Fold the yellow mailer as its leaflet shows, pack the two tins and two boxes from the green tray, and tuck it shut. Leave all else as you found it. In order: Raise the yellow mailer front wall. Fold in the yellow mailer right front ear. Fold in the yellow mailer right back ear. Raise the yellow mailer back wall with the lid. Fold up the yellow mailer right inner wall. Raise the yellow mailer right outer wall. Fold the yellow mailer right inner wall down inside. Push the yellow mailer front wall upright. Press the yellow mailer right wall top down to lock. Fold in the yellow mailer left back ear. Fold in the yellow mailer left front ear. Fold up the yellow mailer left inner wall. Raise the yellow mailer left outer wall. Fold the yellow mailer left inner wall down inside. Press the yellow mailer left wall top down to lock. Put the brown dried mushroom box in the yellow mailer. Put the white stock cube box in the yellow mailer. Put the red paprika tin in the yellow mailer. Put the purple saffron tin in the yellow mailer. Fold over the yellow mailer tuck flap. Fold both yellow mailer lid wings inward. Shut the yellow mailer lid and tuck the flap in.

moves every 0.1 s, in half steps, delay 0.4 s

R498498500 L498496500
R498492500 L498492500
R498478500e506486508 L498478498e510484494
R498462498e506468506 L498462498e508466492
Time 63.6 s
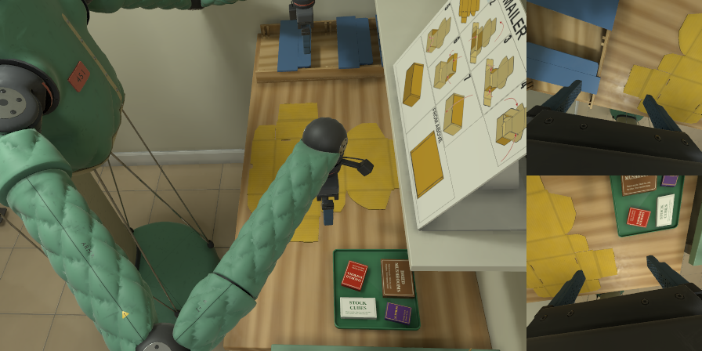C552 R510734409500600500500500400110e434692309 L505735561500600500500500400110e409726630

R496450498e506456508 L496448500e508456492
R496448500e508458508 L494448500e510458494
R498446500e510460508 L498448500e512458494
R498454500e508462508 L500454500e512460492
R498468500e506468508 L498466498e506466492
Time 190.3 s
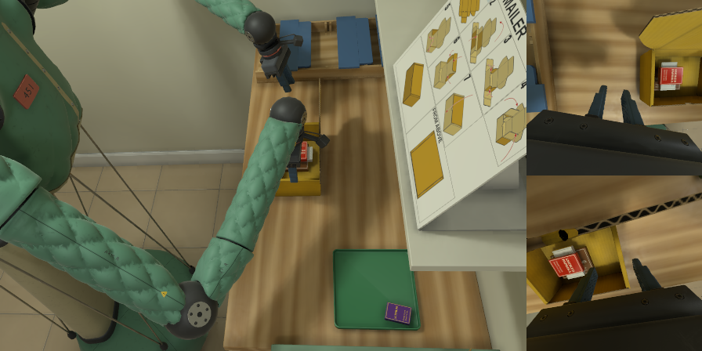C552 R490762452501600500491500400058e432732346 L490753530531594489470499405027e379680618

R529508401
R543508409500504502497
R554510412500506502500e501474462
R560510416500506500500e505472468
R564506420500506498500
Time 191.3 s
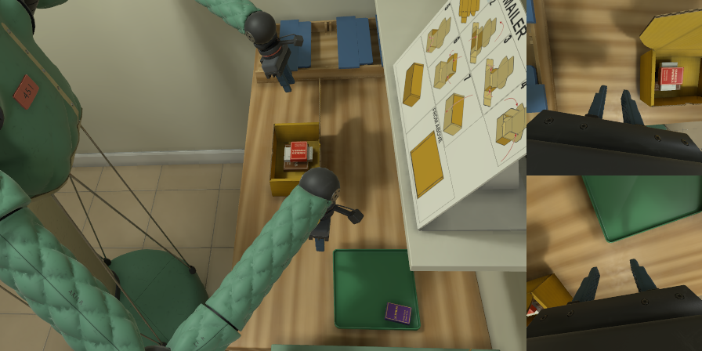C552 R508766401500600500483500401055e421722309 L490753530531594489470499405027e379680618

R572504424498508498500
R570504424500508500500
R570504426500506500500
R568506428500506498500
R556510438500506498500e531482517
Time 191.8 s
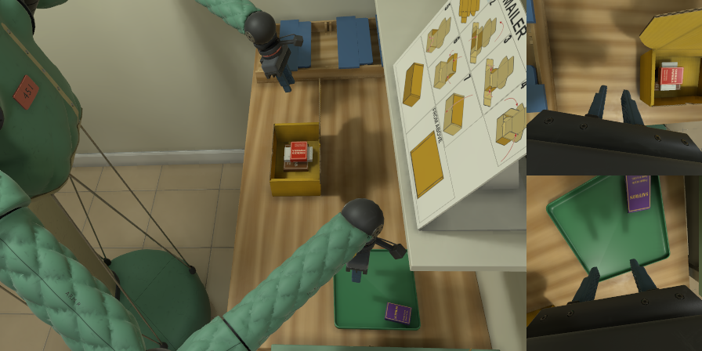C552 R528768381500600500477499403055e425716306 L490753530531594489470499405027e379680618

R541516455500506498500
R523520473
R506520492
R498514500
hold
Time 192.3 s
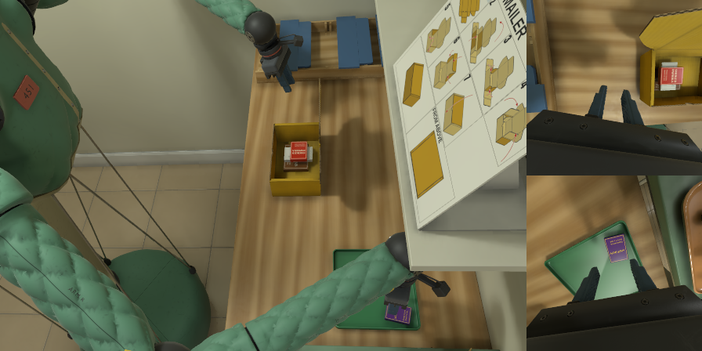C552 R546771362499600500471500404055e431711307 L490753530531594489470499405027e379680618

hold
hold
hold
hold
hold
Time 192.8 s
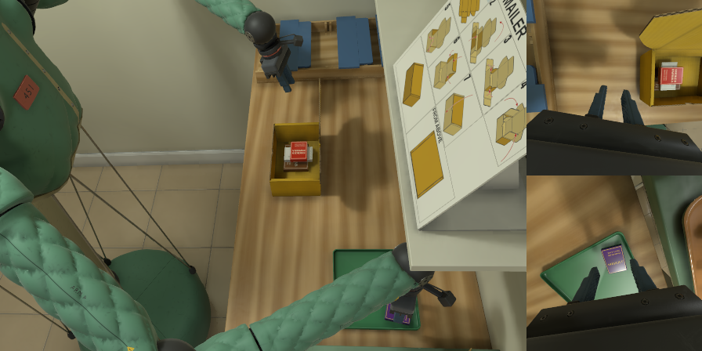C552 R548775360500600500470500405055e431711309 L490753530531594489470499405027e379680618

hold
R486512500500498500493
R476526503500496500500
R482530503
R492528500
R498524498
R498518498
R498510500
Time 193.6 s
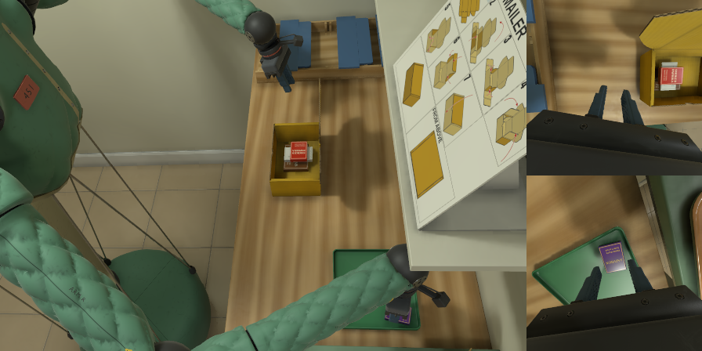C552 R545778361500600500471500404048e430713308 L490753530531594489470499405027e379680618

R498506498
hold
R498498498
R498496498500500500493
hold
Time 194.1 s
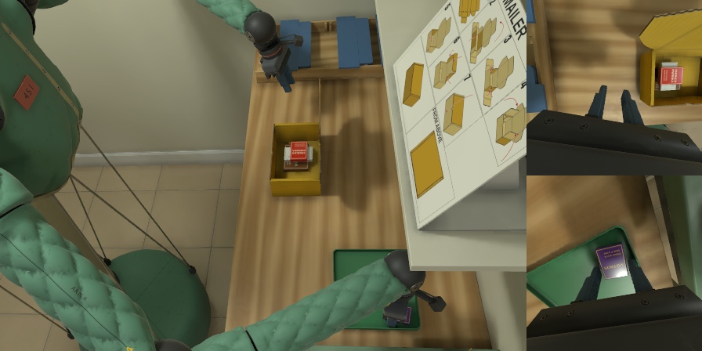C552 R545784361500600500471500404048e429715310 L490753530531594489470499405027e379680618

hold
R498498500500500500493
hold
R498498498500500500493
hold
R498490498
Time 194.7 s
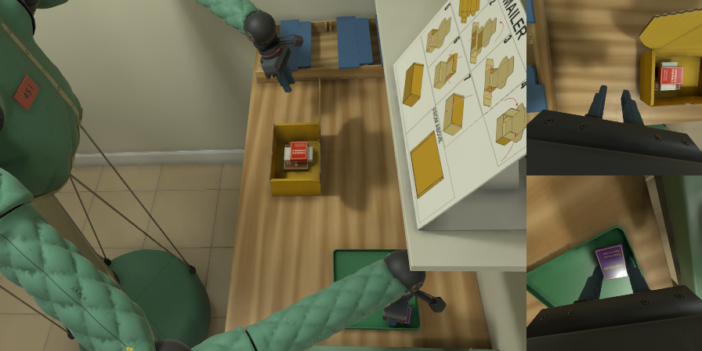C552 R545784361500600500471500404041e429715310 L490753530531594489470499405027e379680618

R498480498
R500462498
R498454500
R498468500
R498488500
R498496500
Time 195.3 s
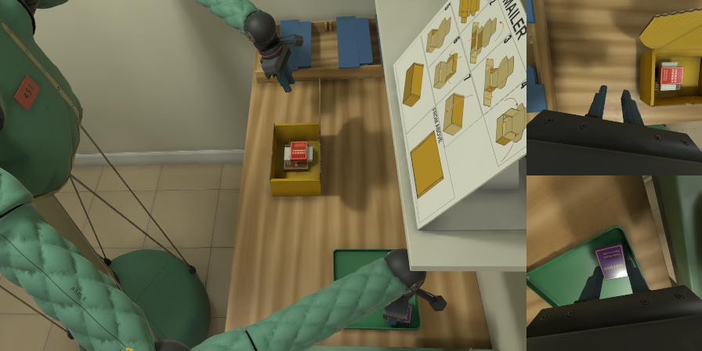C552 R545782360500600500471499404041e429715309 L490753530531594489470499405027e379680618

hold
R496494500
R494476502
R488458508500498500500
R465458533502496500500e502496498
R438470562502494500500e492506498
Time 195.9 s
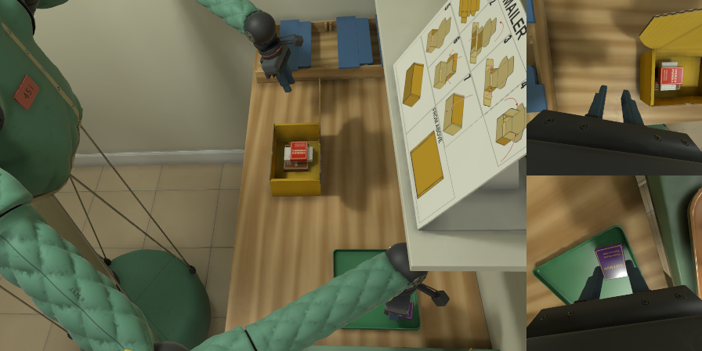C552 R545777361500600500471499404041e430713308 L490753530531594489470499405027e379680618

R426482572500494500500
R426488576500492500500
R424492578500492502500
R424492578500492502500
R426490576500492500500
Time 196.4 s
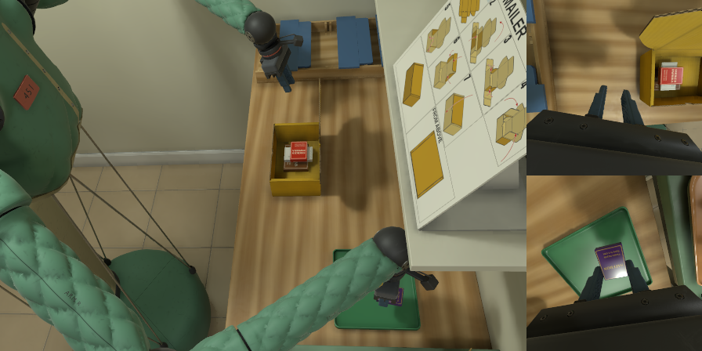C552 R538769368500600500474500403041e427712305 L490753530531594489470499405027e379680618

R426490574502494500500
R424490576502494502500
R426490574500492502500e505520526
R428488580500492500500e509520532
R434486582500494500500e509522542
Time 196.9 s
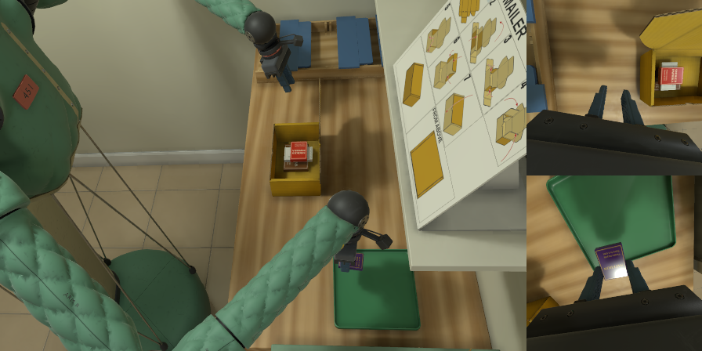C552 R518766390500600499481500402041e422718306 L490753530531594489470499405027e379680618

R442484586500496500500e514524554
R447484590500496502500e520524561
R451484593
R457484593500496500500
R471488599
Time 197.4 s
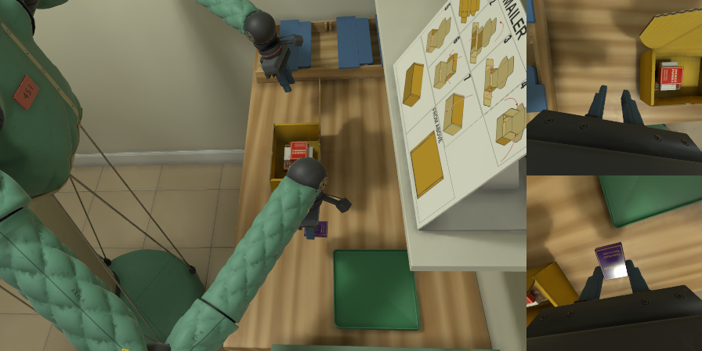C552 R498764412500600500487500401041e421724312 L490753530531594489470499405027e379680618

R489494600502498500500e548498581
R499498606502498500500e562480580
R509498604e553486589
R509498604502498500500e539498599
R507498604500496500500
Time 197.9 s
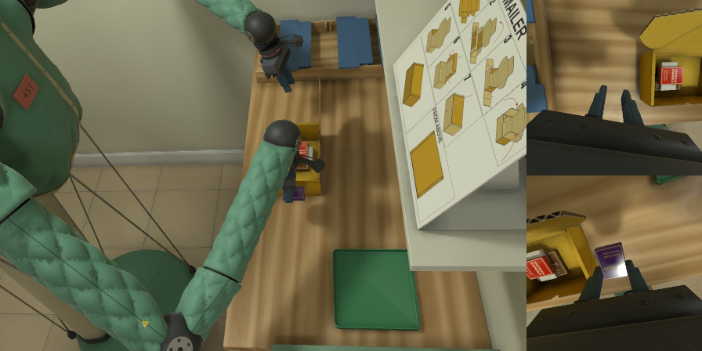C552 R487760438500600499491499400041e427731330 L490753530531594489470499405027e379680618

R507500600
R507508598502498498500
R506540572
R503568540
R500558514
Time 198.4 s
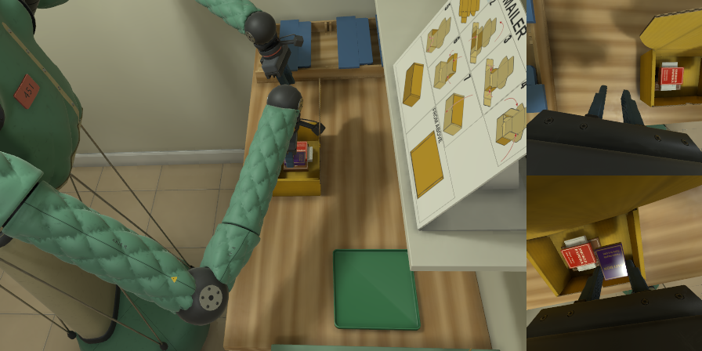C552 R488761468499600499493499400041e439728354 L490753530531594489470499405027e379680618

R498534500
R498514496
R498508498500500500510
R498502498500500500507
hold
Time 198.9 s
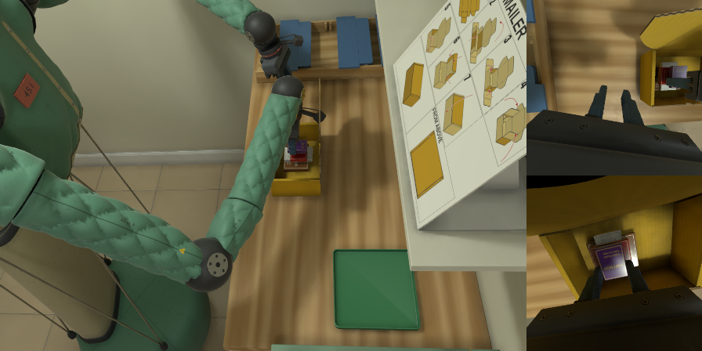C552 R490773485500600500494500400041e439731370 L490753530531594489470499405027e380680618

R498498498
hold
hold
hold
hold
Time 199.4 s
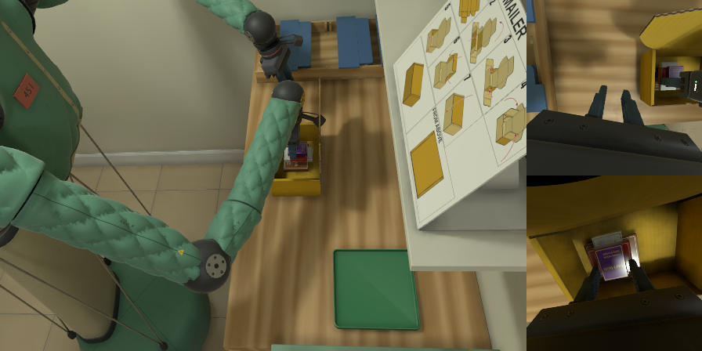C552 R490775485500600500494500400048e438732370 L490753530531594489470499405027e379680618

hold
R498474498e514486508
R498450496500498500500
R500426484502492496500
R499416466506486494500
R498432446510478492500
R496460432512472490497 L498494492502502500500
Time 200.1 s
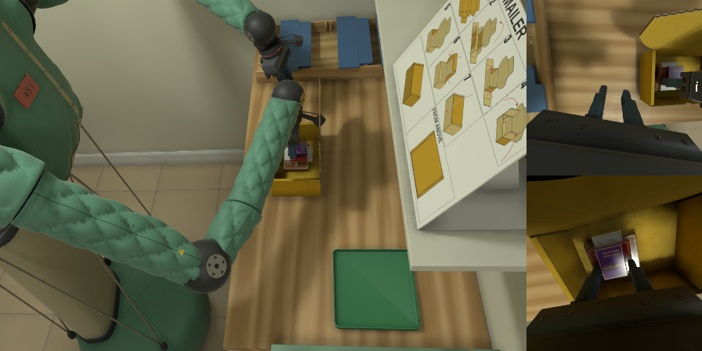C552 R490773485500600500494500400048e439731370 L490753530531594489470499405027e380680618

R496472426512470488500 L499486476502508502500
R496472424512468488500e493478406 L499476456500514502497
R496472426512466488500 L500466432500524500500
R496472428512468488497 L501458412500532500500
R496472424514468488500 L501452402498536502500
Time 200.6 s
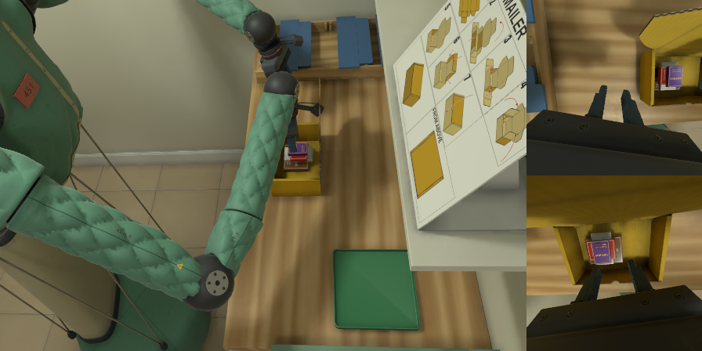C552 R490756475506600507510506401048e441726355 L490753529531595490470499405027e380680618

R496472426514468490500 L499452404498534502497
R494472428512468490500 L499450404500534502500
R494470430512468488500 L499450408500534502496e571500458
R500472438514468488500 L502450420500536498500
R505476450514470488500 L502452440500534494495
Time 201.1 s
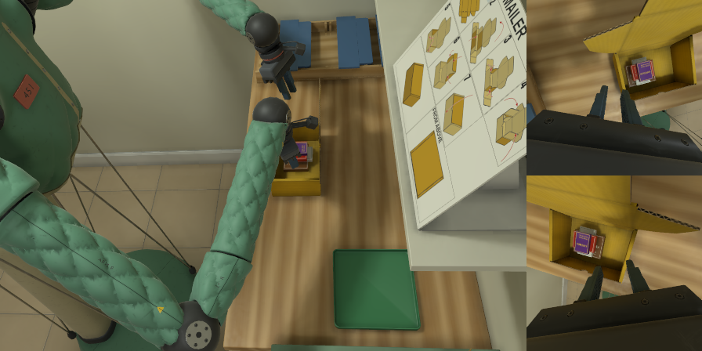C552 R489749454514597522542514410042e436720327 L491744510526595482447499415024e391682612

R511478464514470488500 L503452458498534490500
R517480475514468488500 L503452472498534488497
R519480481516468488500 L503452478498534488500
R519480481516468488500 L505452478498534488500
R519480481514468488500 L505454476498534486500
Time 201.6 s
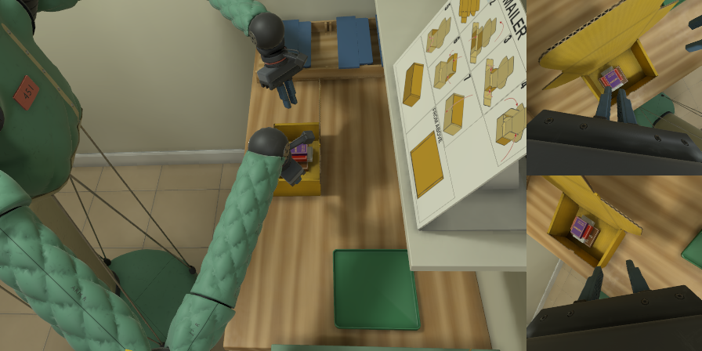C552 R489742437516591538569517429042e427712304 L492731487520595475423500437012e406682603

R519480479514470488500 L507454474500532486492
R519478479516468488500 L519460467500532486500
R518478483516468488503 L533470463498532486500
R522476495516470486500 L541476465498528486500
R526472509516474484500 L541484469500522488500
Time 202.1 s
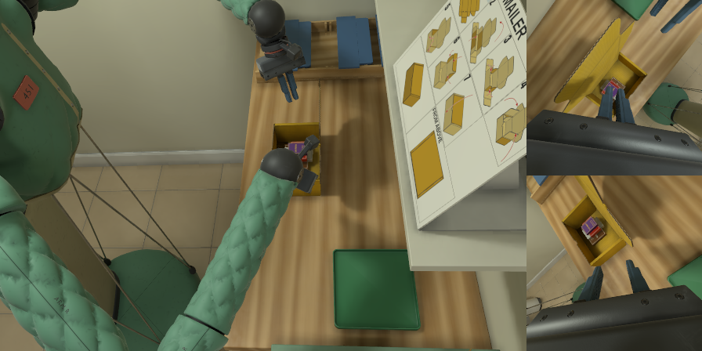C552 R495737431512583554588516456042e422706294 L493718481521592466407509465008e409678602

R527470523516480484500 L529492477500514492500e529498475
R523470535514484486500 L516494486500508494500
R515476532510490490500 L506494496500504496500
R507482520506494492500
R502490510 L496496500
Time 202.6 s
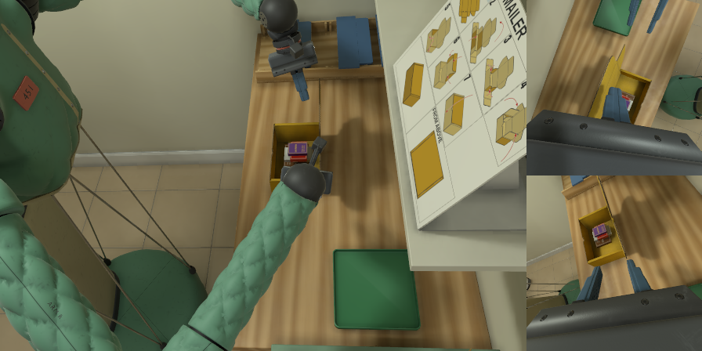C552 R501731429505573568599507485045e422704292 L503711471522589460403521491000e418677596

hold
hold
hold
hold
hold
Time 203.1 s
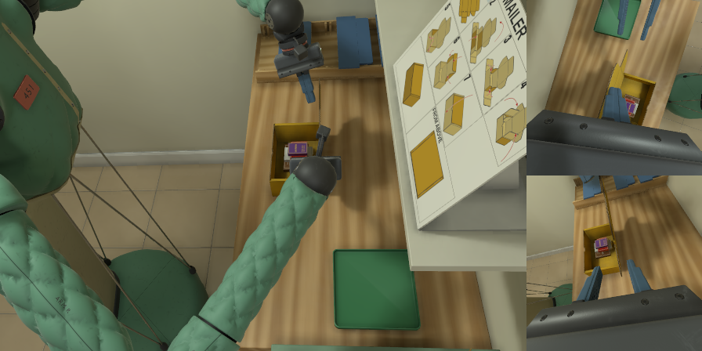C552 R506727435505567574600499494045e425706296 L505711469523588458403523495000e420676595

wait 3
R496498502 L496496502
hold
L498498502
hold
hold
R501512518500500500497 L508498496
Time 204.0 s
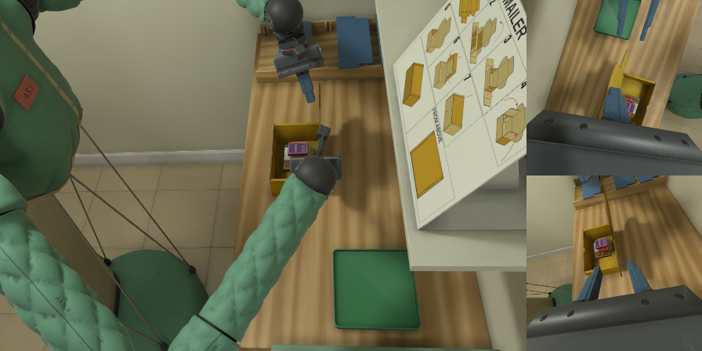C552 R506727435505567574600499494045e425706296 L505711469523588458403523495000e419676595

R501528538 L522498489
R502548558e524530553 L538500483498500500500
R502560570e524536561 L545504479
R504556566 L539518477
R502546554 L525530477
R499528538 L508534484
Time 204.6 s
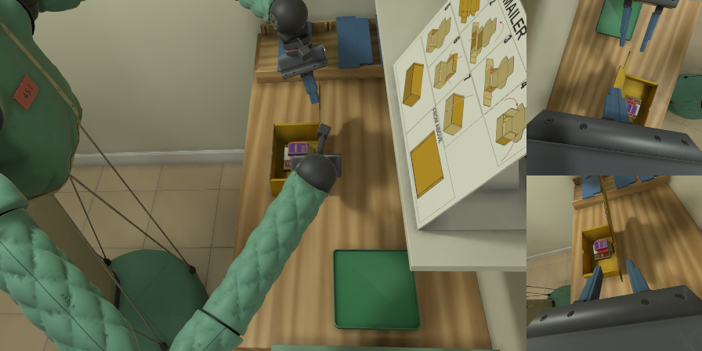C552 R506731441505567574600500494042e426708300 L509711468523588458403523495000e421676593

R497516524500502498460 L494530490
R496506510500502498460 L490522496
R496500504500500500460 L490512496
R498496500500500500460 L480502499
L468492501
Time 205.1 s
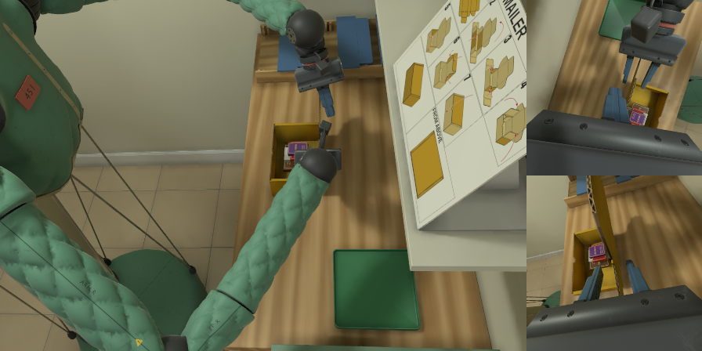C552 R508745456505567574600500494042e430716312 L516719463523588458403523495000e427680586

L462492503
L460496503
L460504501
L460510501
L464518501
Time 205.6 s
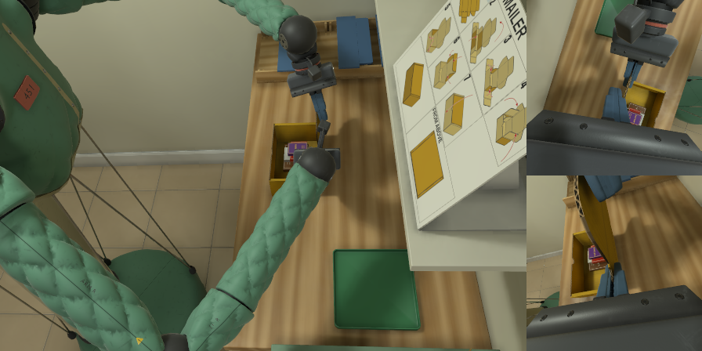C552 R507745456505567574600499494002e430717313 L511720463523588458403523495000e424682587

L466524501
L468528499e490510504
L468532499
L470530499
L468530499
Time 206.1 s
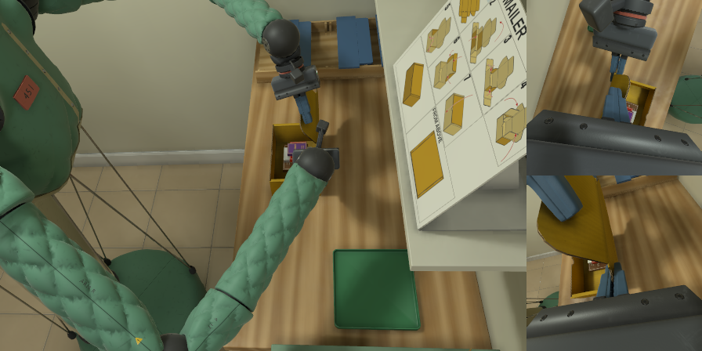C552 R507745457506567574600498494002e430717313 L502723463524587458403524495000e420683591

L474532499
L484534496
L496538496
L506538496
L514534498
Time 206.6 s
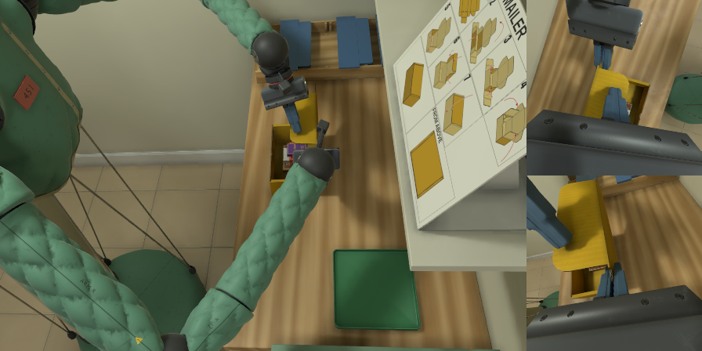C552 R507745457505567574600498494002e430717313 L495731463524587458403524495000e415686594

L518530497
L518524497
L516516498
L508508498
hold
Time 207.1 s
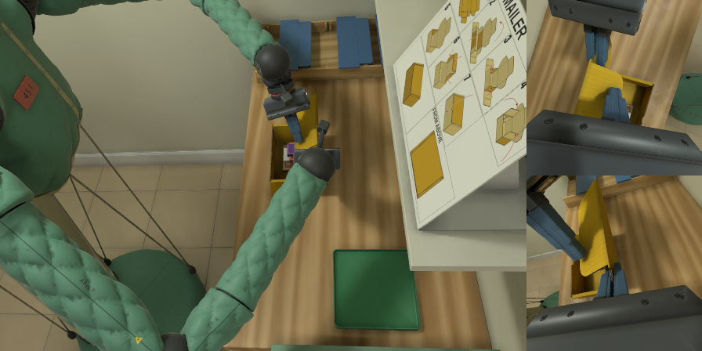C552 R507745456505567574600499494002e430717314 L496740463523587457403523495000e414690592

hold
L496500498
L486490498
L476480501
L476472501
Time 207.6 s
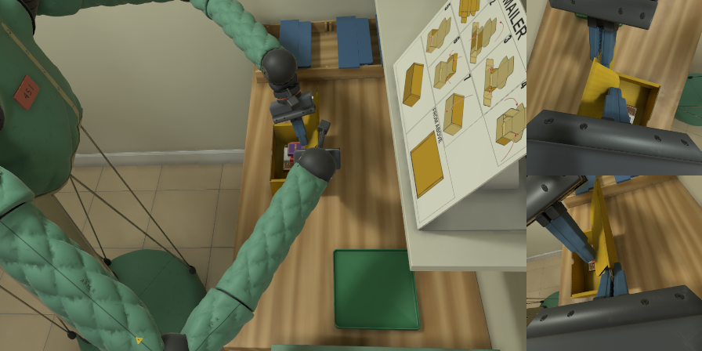C552 R507745456505567574600499494002e430717314 L499743463523588458403523495000e415692591

L478468501
L486464500
L492464498
L502462498
L512466500
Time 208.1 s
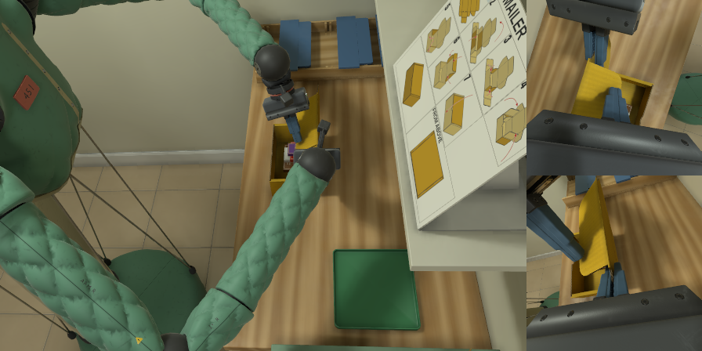C552 R507745456505567574600499494002e430717313 L495739463523588458403523495000e414690592

L510480500
hold
hold
hold
L497492520500502500500
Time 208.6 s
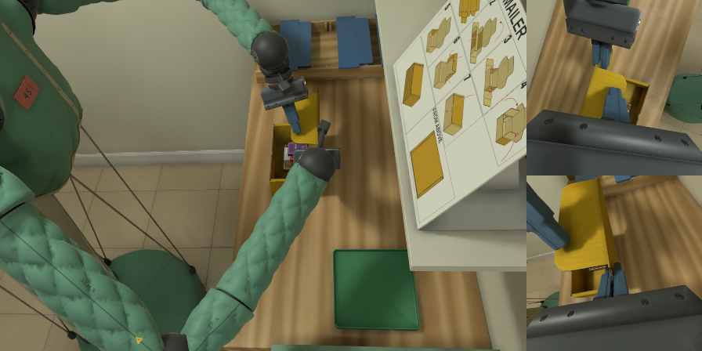C552 R507745456505567574600499494002e430717314 L495730463523588458403523495000e415687593

R498498500502500500533 L495488546500502502500e483480525
L496482574500502506500
R498498500500500500500 L499480590500504508511
R498496492494500500500 L507486600498504508500
R497496480488500500500 L513492602498504510527
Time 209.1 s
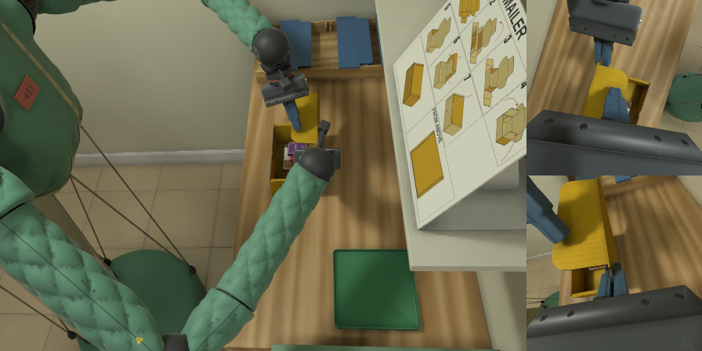C552 R507745456505567574600499494002e430717314 L495729466522588458403523496000e414686594

R497496468480500501500 L519496598498506512500
R497496460474500501500 L525498595498506512514
R497494456474500503500 L529504589498506512500e496486508
R495496456474500503500 L534514585498506512506
R495494464476500501500 L544532571498506512500
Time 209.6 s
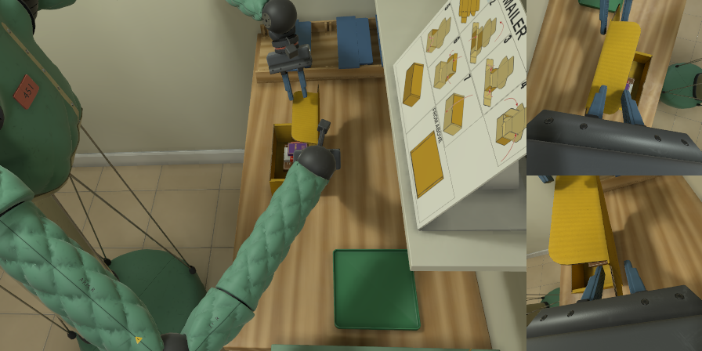C552 R507745453505572569600499494035e431715313 L497726492514589456401515499027e403678607

R495494470480500501500 L545552549500506512495
R497496476486500500500 L530558515
R498498484492500500500 L512556488502502502496
R498496492496500500500 L499542478
L498524484
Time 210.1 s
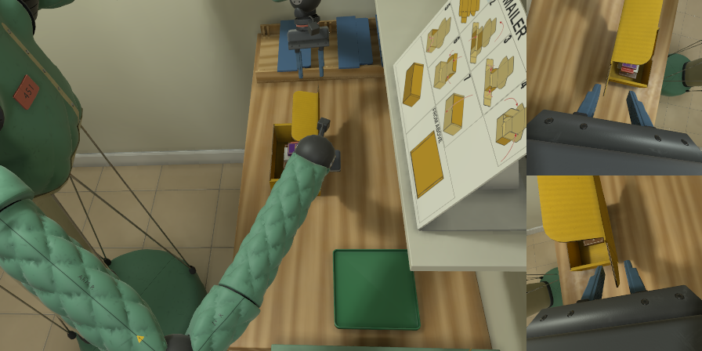C552 R506744443504586551600499494035e436707309 L508732516500588453400503505047e400675610

L496510490
hold
hold
R498498498500500500464 L500498498500500500460
hold
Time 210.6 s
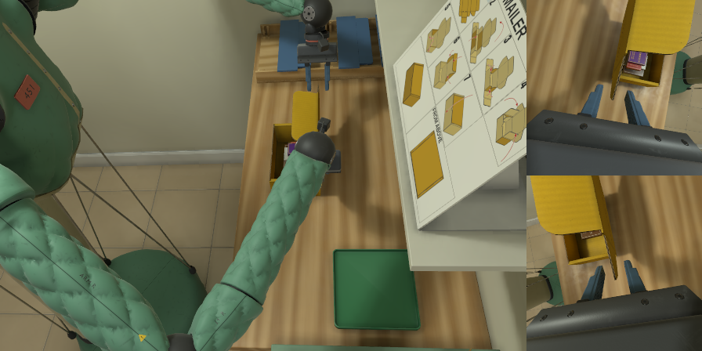C552 R506744441504589546600499494035e437704309 L511744514497589454400500507040e404681605

hold
hold
L496496498
hold
hold
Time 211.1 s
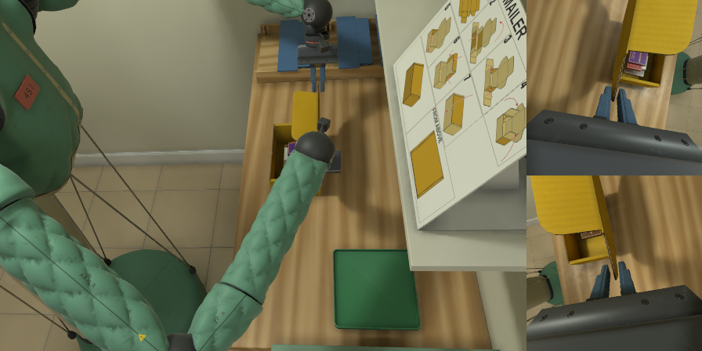C552 R506744441504589545600499494006e437704309 L511745514497589454400500507003e404681604

R498496498500500500500
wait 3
R498496496 L498496496
L498496494
hold
hold
R496498498500508500500 L494496498500490500500
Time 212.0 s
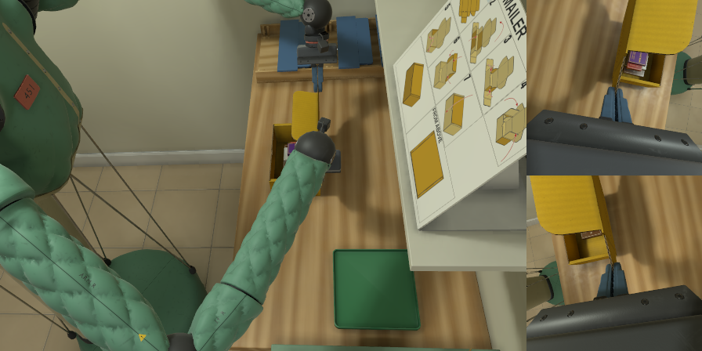C552 R506744441504589545600499494002e437704309 L511745514497589454400501507002e404681605

R490498498500518500500 L490498498500480500500e498498502
R484498500500528498500 L486498496500474498500
R482498503500534498500 L482498497500466498500
R480498505500536498500 L480498497500464500500
R480500505502538498500 L480498495500462500500
